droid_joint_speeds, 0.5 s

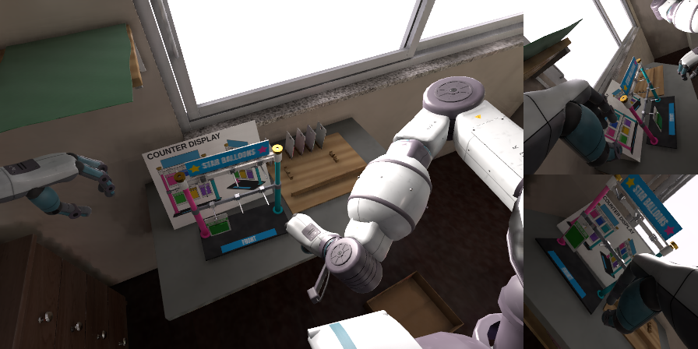R joints 118 9 -111 139 29 -104 102, 453 132 159, 33 -12 -94, 86 44 24, 2, tips 21 41 153, 24 74 155, 9 54 93. L joints 111 103 -67 102 130 -71 -48, 523 590 417, 14 -15 -98, -67 71 -21, 36, tips 22 -30 153, 34 -86 155, 9 -86 154. Torso joints 429. Base. Camera 132 279 865, 63 -9 -77, -21 -98 -5

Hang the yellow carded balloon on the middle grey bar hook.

[0.33, 0.79, -0.29, 0.02, -0.24, 1.28, -0.72, 0.98, 0.000, 0.000, 0.000, 0.000, 0.000, 0.000, 0.000, 0.000, 0.000, 0.00, 0.00, -0.01, 0.00, 0.00, 0.00, -0.01, 0.69, 0.000, 0.000, 0.000, 0.000, 0.000, 0.000, 0.000, 0.000, 0.000, 0.002, 0.000, 0.000, 0.000]
